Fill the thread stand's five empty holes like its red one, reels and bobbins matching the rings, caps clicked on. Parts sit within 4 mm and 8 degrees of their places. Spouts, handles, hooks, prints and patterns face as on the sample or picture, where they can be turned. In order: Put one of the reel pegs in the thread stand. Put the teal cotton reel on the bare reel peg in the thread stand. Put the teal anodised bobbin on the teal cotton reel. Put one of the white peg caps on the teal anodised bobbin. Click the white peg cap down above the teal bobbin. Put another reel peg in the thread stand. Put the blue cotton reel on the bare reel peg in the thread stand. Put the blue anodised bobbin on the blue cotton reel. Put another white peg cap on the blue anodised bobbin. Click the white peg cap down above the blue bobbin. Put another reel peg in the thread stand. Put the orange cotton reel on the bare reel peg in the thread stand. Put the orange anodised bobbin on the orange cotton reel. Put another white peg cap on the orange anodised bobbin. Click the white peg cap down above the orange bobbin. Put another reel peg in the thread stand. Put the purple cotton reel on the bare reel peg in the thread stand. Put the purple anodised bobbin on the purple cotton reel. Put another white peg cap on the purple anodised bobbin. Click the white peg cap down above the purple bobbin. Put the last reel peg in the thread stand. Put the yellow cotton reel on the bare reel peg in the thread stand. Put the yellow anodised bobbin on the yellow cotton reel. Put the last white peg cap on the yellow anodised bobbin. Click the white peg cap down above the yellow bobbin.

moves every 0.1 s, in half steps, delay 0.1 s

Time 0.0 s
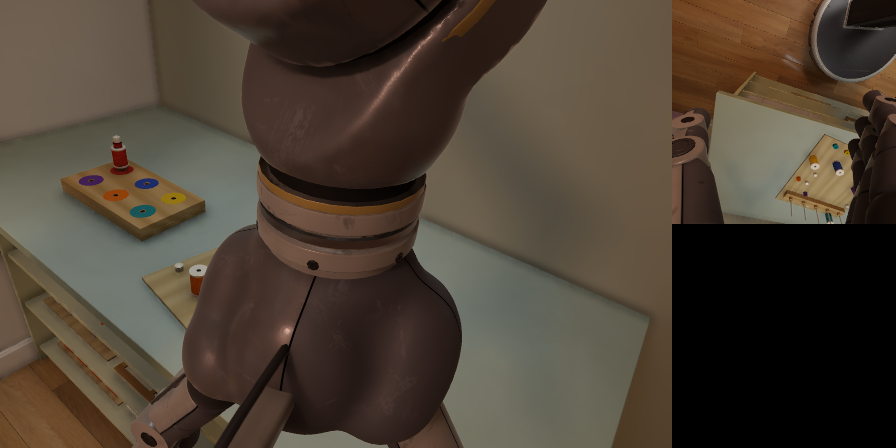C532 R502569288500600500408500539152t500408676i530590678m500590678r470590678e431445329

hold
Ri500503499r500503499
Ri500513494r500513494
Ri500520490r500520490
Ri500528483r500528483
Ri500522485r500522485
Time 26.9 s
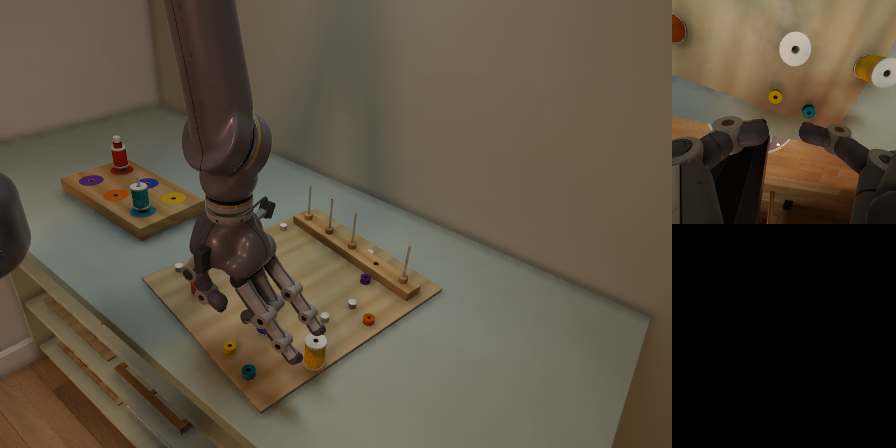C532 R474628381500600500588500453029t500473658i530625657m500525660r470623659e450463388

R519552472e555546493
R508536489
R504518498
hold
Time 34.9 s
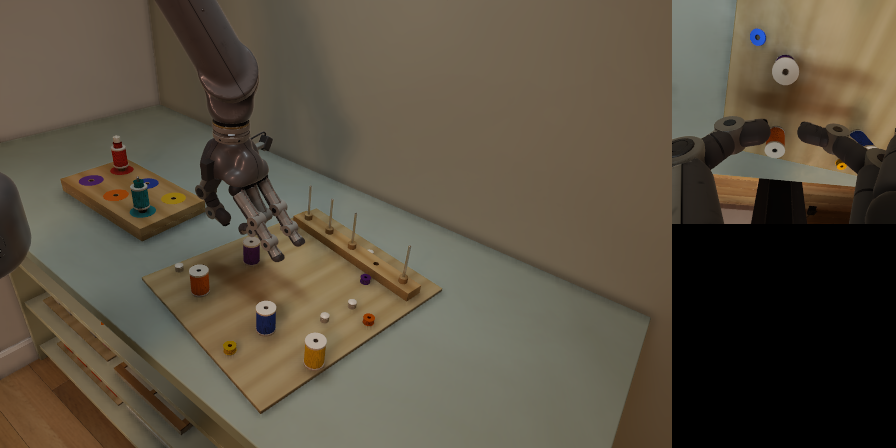C532 R466623433500600500583500445026t500474658i530622659m500524660r470625657e415470413

R592518439500506500500
R591518437500506500500
R589518438499504498500
R592518439501504497500
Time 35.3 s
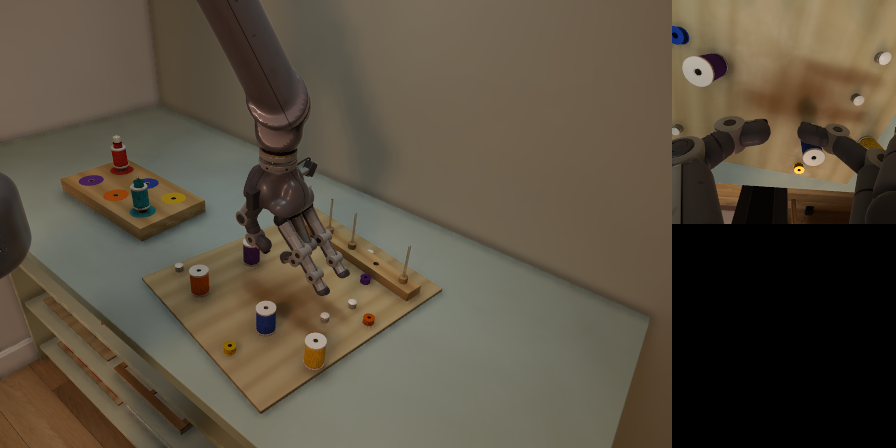C532 R486627419499600500581500442026t500474658i530622659m500524660r470625657e433474410

R589522441502504499500
R576532448500504500500
R560542459499504498500
R535540477
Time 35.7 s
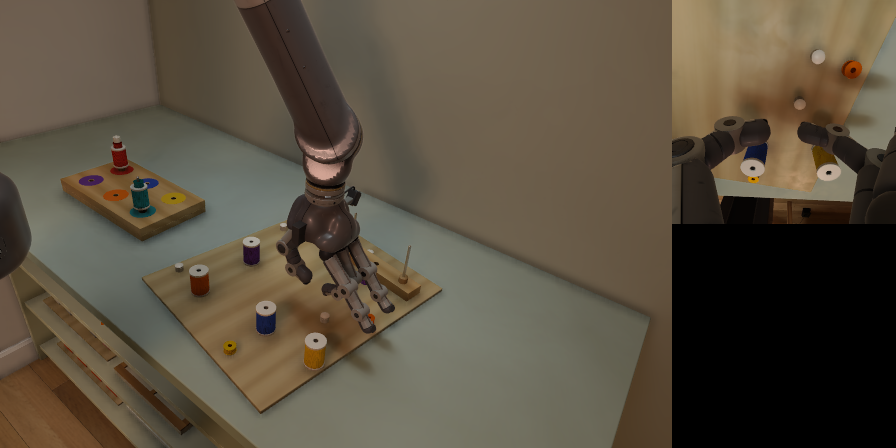C532 R504634407500600500580500439026t500474658i530622659m500524660r470625657e449480405

R513530491
R504516498
hold
hold
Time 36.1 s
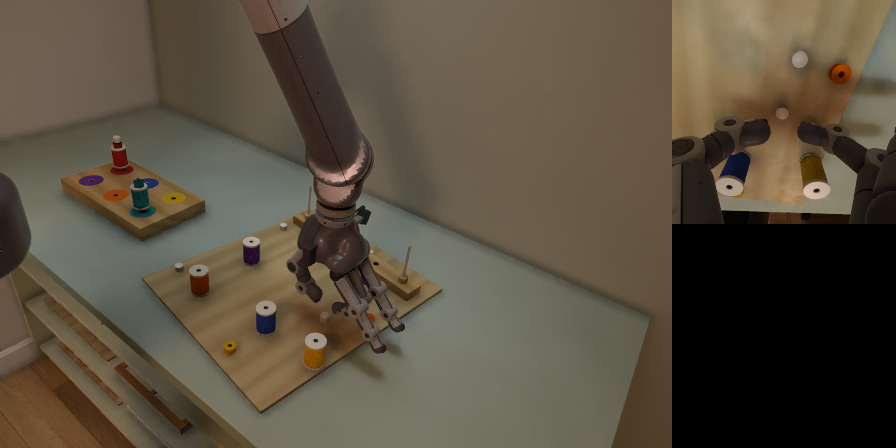C532 R508639405500600500579500439026t500474658i530622659m500524660r470625657e456486405

hold
hold
R498520501
R499540503t500504500i500503498m500495500
R501544502t500505500
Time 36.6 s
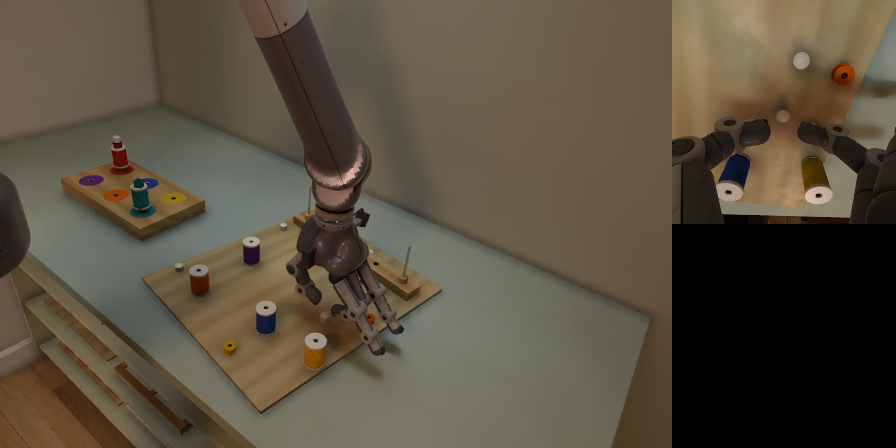C532 R507642405500600500579500439026t500475658i530622659m500523660r470625657e456487405

R500536500m500495500
R500520500t500504500m500495500
Rt500503500m500495500
Rt500503500m500495500
